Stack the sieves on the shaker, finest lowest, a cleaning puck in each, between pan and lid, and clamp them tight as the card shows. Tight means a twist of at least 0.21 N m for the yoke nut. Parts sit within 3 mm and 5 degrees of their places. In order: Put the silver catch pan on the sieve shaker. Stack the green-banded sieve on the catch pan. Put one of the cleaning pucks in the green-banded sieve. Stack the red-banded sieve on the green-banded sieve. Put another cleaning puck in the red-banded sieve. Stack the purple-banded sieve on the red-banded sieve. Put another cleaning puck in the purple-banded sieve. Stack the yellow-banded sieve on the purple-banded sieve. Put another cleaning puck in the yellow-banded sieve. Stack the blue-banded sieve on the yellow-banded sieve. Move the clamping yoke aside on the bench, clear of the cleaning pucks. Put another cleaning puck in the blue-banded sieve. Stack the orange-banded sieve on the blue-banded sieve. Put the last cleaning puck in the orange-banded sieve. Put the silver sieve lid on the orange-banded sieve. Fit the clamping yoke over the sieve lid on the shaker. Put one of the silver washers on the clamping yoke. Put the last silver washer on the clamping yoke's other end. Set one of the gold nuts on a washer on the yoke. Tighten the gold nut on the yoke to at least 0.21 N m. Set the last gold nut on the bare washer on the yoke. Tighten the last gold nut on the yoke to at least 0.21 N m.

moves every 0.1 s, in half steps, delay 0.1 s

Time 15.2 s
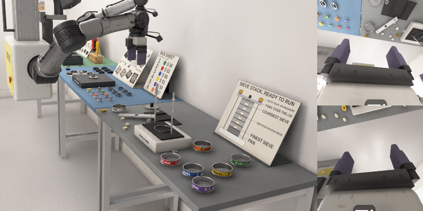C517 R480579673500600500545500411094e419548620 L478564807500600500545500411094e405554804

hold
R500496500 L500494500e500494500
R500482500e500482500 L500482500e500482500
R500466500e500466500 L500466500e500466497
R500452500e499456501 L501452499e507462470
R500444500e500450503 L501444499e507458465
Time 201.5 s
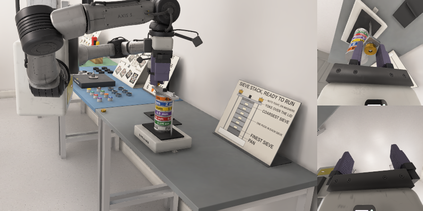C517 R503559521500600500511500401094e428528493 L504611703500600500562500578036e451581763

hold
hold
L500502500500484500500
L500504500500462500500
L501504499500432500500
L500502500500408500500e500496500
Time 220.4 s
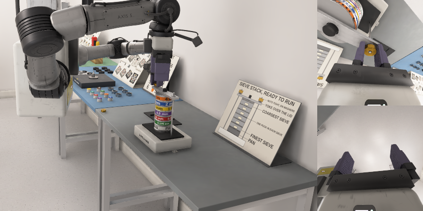C517 R503559521500600500511500401094e428529494 L504612704500600500433500574027e451581764

L501498499500612500500
L501498499500614500500
L501498499500612500514
L501498499500598500509
L501498499500582500500
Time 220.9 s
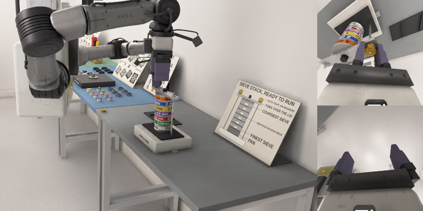C517 R503559521500600500511500401094e428529494 L504613704500600500529500596027e451582763

L500498500500548500500
L499500501500518500500
hold
hold
hold
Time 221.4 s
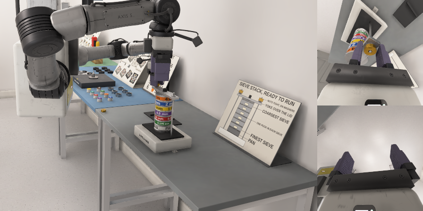C517 R503559521501600500511500401094e428529494 L504612703500600500563500578036e451583763

hold
L500502500500484500500e499492501
L500502500500462500500
L500500500500430500500
L500500500500404500500
L500500500500392500500
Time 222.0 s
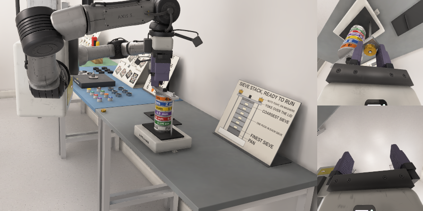C517 R503559521501600500511500401094e428529494 L504612703500600500531500595036e451582764

L500500500500390500500
L500500500500390500500e500494500
L500500500500388500500
L500500500500388500500
L500500500500388500500
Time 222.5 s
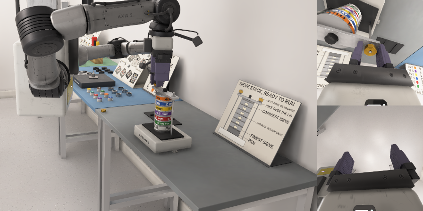C517 R503558521501600500511500401094e428528494 L504612703500600500436500577036e451581764

Re499500501 L500500500500390500500e500494500
L500500500500390500500
L500500500500388500500
L500500500500388500500
L500500500500390500500e500494500
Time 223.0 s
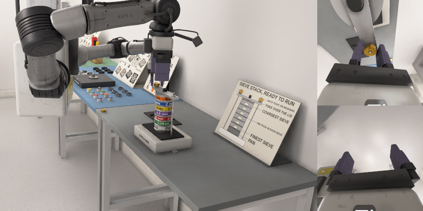C517 R503559521501600500511500401094e428528494 L504612703500600500401500486036e451581764

L500500500500390500500
L500500500500388500500
L500500500500388500500
Re499500501 L500498500500388500500e499492501
L500500500500388500500
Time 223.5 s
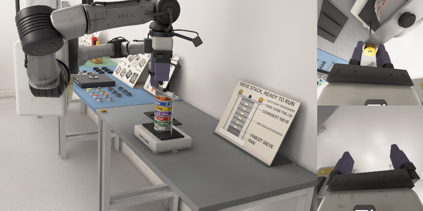C517 R503559521500600500511500401094e428528493 L504612703500600500459500409036e451580764

L500500500499388499500
L500500500499390499500
Re499500501 L500500500500390500500e499494501
L500500500499388501500
L500500500500388500500
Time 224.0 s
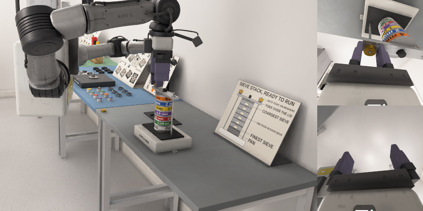C517 R503559521500600500511500401094e428528494 L504613703500600500555500417036e450579764

L500500500500394500479
L499500499500416500500
Re499500501 L500500500500442500500e499494501
L500500500500472500500
hold
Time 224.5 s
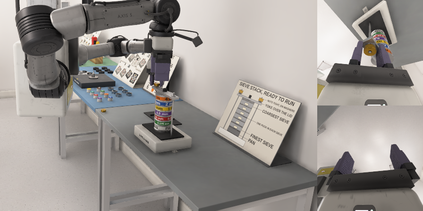C517 R503559521500600500511500401094e428528494 L504613703500600500597500477033e450579764

hold
hold
hold
L501500499500532500500
L501500499500566500500
L500500500500592500500
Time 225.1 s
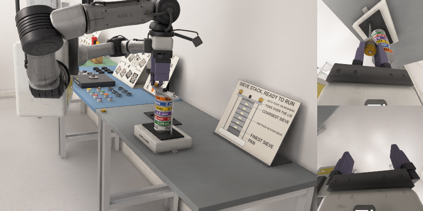C517 R503559521500600500511500401094e428528494 L504613703500600500593500463027e450578764

L500500500500606500500
L501500499500614500500e500500500
L501498499500614500500
L501498499500614500500
L501498499500614500500
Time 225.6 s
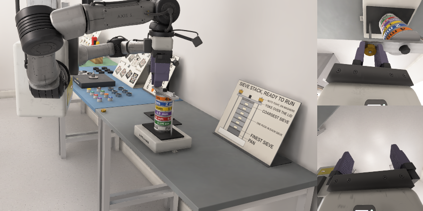C517 R503559521500600500511500401094e428528494 L504613703500600500522500402027e450579764

L501498499500616500500e500500500
L501498499500616500500
L501498499500614500500
L501498499500614500500
L501498499500614500500e503500500
